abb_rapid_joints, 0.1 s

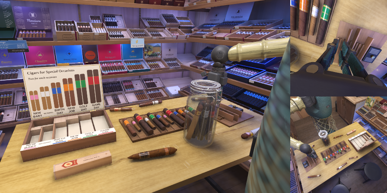R joints 100 89 68 110 86 78 -148, 567 -603 847, 0 1 -100, -19 -98 -1, 14. Torso joints 635. Base. Camera 156 228 1189, 70 -62 -36, -66 -76 1
MoveAbsJ [100.2,88.8,67.8,109.7,86.4,78.5,-147.9], vmax, fine, tool0;
g_MoveTo 14.0;
Set_torso [634.5];
Set_base [0.0,0.0,0.0];

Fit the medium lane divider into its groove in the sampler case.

MoveAbsJ [101.1,93.0,67.6,108.4,85.6,79.8,-153.7], vmax, fine, tool0;
Set_base [-0.1,0.0,0.0];
